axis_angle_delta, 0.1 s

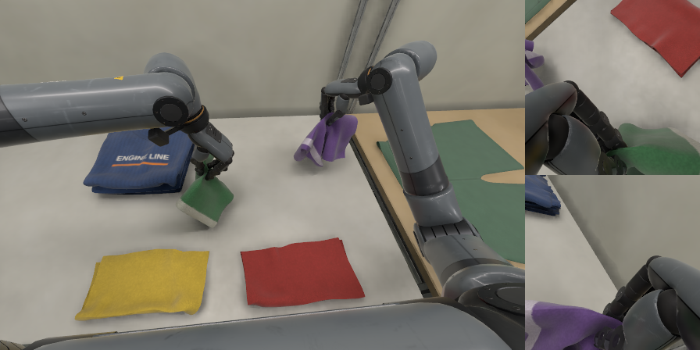R 589 -231 1018, 9 6 -99, 84 54 11, 1, tips 19 31 123, 24 50 125, 6 48 125, -13 48 121. L 435 101 987, 0 41 -91, 1 91 41, 3, tips 13 -30 123, 24 -48 124, 6 -50 125, -13 -48 121. Base. Head -5 52. Camera 125 -6 1366, 61 -5 -79, -9 -100 0

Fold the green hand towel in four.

right position: 0.0 0.0 0.0; rotation: 0.24 0.14 0.96 0.1; gripper: 0.0; thumb: 0.3 3.9 -2.0; index: -0.2 -2.6 -1.4; middle: 0.0 -1.4 -0.8; ring: 0.0 0.0 0.0
left position: 0.0 -0.7 -0.6; rotation: 1.00 -0.08 0.00 6.0; gripper: 0.0; thumb: 0.9 -4.3 -2.2; index: -0.2 2.3 -1.3; middle: 0.0 1.4 -0.8; ring: 0.0 0.1 0.0
